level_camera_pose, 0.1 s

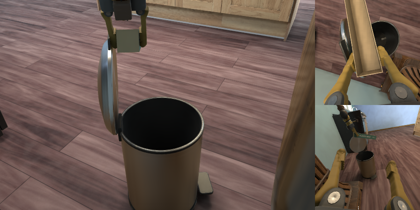R 522 197 435, -89 7 44, 43 41 81, 100. L -71 241 580, -1 95 33, 100 -1 4, 47. Camera 848, -1 59 80, 100 2 0
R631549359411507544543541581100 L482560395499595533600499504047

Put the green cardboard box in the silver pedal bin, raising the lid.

L481560395499595532600500504045
